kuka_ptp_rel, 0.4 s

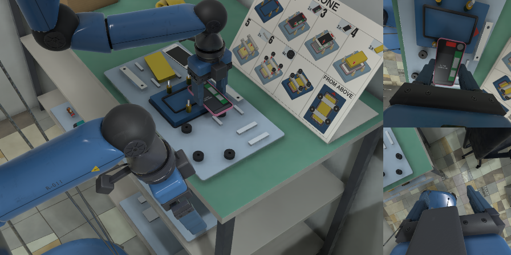R joints -13 -21 132 0 -88 -3, 369 -149 1025, 36 9 -93, 28 -96 2, 94. L joints 4 3 92 -1 -93 -65, 464 246 918, 4 2 -100, 88 48 5, 57. Torso joints 845. Base. Camera 324 -647 1723, 8 69 -72, 100 -10 1

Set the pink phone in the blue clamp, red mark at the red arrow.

L: PTP_REL {A1 6.06, A2 -2.12, A3 2.86, A4 0.93, A5 -1.77, A6 -48.84}
L: GRIP(48.5)
